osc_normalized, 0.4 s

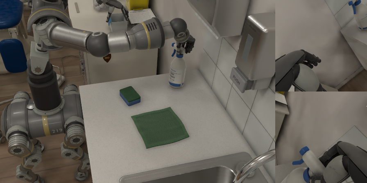R 704 -376 197, 1 10 -99, 78 62 7, 19, tips 14 15 105, 17 48 107, 3 45 105, -11 40 101, -23 40 92. L 465 -77 228, 0 0 -100, -100 0 0, 81, tips 13 10 103, 18 -89 104, 3 -89 105, -11 -90 102, -24 -88 86. Camera 235 -1437 917, 18 74 -65, 97 -24 1

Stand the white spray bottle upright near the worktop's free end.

[0.000, 0.000, 0.000, 0.000, 0.000, 0.000, 0.25, -0.002, -0.037, -0.007, 0.001, 0.062, -0.009, 0.000, 0.072, -0.002, 0.000, 0.075, 0.005, 0.000, 0.054, -0.001, 0.000, 0.000, 0.000, 0.000, 0.000, 0.000, -1.00, 0.000, 0.000, 0.000, 0.000, 0.000, 0.000, 0.000, 0.000, 0.000, 0.000, 0.000, 0.000, 0.000, 0.000, 0.000]
